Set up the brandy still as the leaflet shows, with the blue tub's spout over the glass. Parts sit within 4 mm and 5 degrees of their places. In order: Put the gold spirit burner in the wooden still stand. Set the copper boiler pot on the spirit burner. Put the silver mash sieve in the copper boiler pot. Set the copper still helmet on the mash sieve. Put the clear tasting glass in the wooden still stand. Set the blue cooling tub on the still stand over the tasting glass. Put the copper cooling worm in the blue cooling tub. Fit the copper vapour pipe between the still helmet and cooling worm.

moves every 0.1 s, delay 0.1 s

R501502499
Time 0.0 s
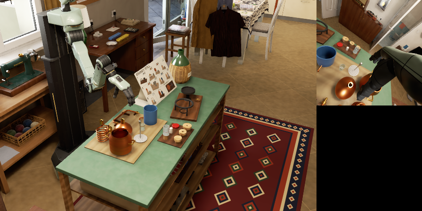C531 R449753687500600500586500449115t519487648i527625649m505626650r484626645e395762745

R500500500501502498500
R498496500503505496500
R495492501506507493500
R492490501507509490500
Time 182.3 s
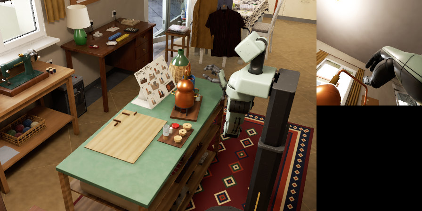C531 R587744764410489542515401507028t519533649i531580650m508580650r487548579e618792660

hold
R500501499
hold
hold
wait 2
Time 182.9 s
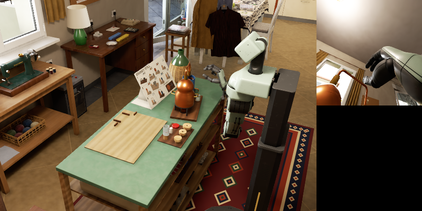C531 R587744764410489541515401507028t519533649i531580650m508580650r487548579e618793660

hold
hold
hold
hold
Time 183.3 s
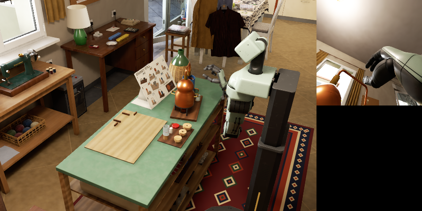C531 R587744764410489541515401507028t519533649i531580650m508580650r487548579e618793660

hold
hold
hold
hold
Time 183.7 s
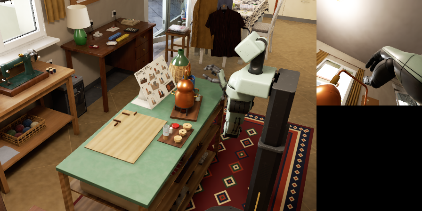C531 R587744764410489541515401507028t519533649i531580650m508580649r487548579e618793660

done
